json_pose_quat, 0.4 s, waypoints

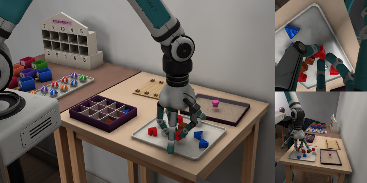R 401 -315 49, 0 0 -100, 9 100 0, 21, tips 0 -17 147, 102 -34 138, 11 14 147, -12 16 147, -102 -33 138. Camera -480 -670 613, 80 43 -42, 46 -89 -4
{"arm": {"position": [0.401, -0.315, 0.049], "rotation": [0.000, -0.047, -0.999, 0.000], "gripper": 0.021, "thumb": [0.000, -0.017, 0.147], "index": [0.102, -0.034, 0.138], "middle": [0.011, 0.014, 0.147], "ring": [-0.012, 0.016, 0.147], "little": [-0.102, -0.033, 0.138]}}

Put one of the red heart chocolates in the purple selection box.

{"arm": {"position": [0.422, -0.232, 0.066], "rotation": [0.001, -0.173, -0.985, 0.001], "gripper": 0.006, "thumb": [0.000, -0.014, 0.145], "index": [0.102, -0.033, 0.138], "middle": [0.008, 0.012, 0.146], "ring": [-0.010, 0.014, 0.145], "little": [-0.106, -0.034, 0.134]}}
